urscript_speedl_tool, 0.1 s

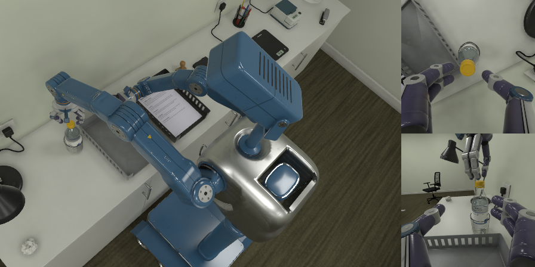R -113 1293 793, -68 0 -73, -73 2 68, 78, tips 0 -48 145, 12 47 146, -12 47 146. L -244 1248 713, 3 100 0, -98 3 -20, 46, tips 0 32 145, 12 -31 147, -12 -32 147. Camera 1501, 20 85 49, 97 -23 0

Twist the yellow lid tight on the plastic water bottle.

speedl(in_tool([0.000, 0.000, 0.000, 0.00, 0.00, 0.00]), a=5) # right
rq_move(98) # right
set_thumb([0.000, 0.000, 0.000]) # right
set_index([0.000, 0.000, 0.000]) # right
set_middle([0.000, 0.000, 0.000]) # right
speedl(in_tool([0.052, -0.056, -0.125, 0.00, -0.01, -0.03]), a=5) # left
rq_move(160) # left
set_thumb([0.000, 0.000, 0.000]) # left
set_index([0.000, 0.000, 0.000]) # left
set_middle([0.000, 0.000, 0.000]) # left
